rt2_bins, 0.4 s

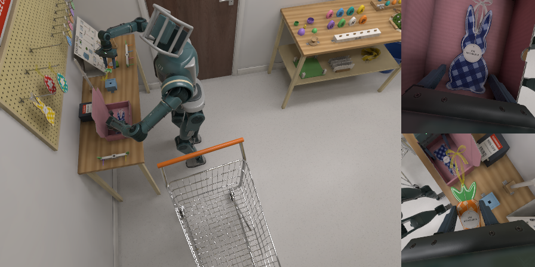R 473 -231 1081, 13 31 -94, 92 -39 0, 49. L 490 108 818, -1 -35 -94, -100 2 0, 99. Base. Camera 39 1155 2412, -5 -49 -87, -98 18 -4

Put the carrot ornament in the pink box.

0 128 128 128 128 128 128 154 128 128 159 128 127 128 25 128 128 128
